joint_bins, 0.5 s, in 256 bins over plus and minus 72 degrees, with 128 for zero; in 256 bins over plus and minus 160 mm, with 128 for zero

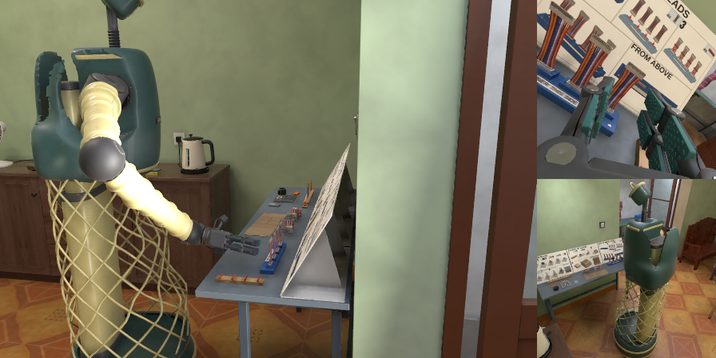R joints 57 68 63 118 -46 75 108, 607 -391 87, 97 -12 -19, -5 -94 34, 42. Torso joints 806. Base. Camera 745 -1822 675, -5 97 -24, 100 5 -2

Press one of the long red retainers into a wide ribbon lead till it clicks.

147 138 117 140 160 109 57 89 128 128 128 128
